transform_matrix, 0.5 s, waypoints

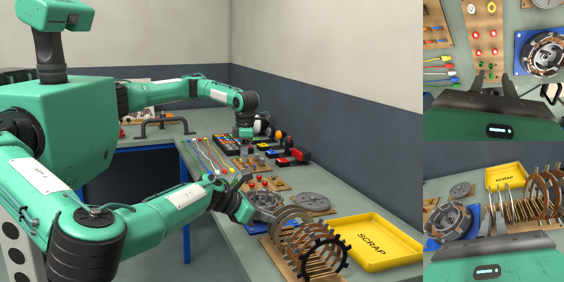R 670 29 99, 74 45 -50, 51 -86 0, 12. L 542 341 145, 0 0 -100, 27 -96 0, 40. Base. Camera 714 -749 585, -25 91 -33, 97 26 0
right matrix: 0.429 0.514 0.743 0.670 0.255 -0.858 0.447 0.029 0.867 -0.002 -0.499 0.099; gripper: 0.012
left matrix: 0.962 0.271 -0.004 0.542 0.271 -0.962 0.000 0.341 -0.004 -0.001 -1.000 0.145; gripper: 0.040
base: 0.000 0.000 0.000

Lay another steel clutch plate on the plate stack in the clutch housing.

right matrix: 0.429 0.514 0.743 0.669 0.255 -0.858 0.446 0.028 0.867 -0.002 -0.499 0.100; gripper: 0.000
left matrix: 0.962 0.271 -0.003 0.542 0.271 -0.962 0.000 0.341 -0.003 -0.001 -1.000 0.145
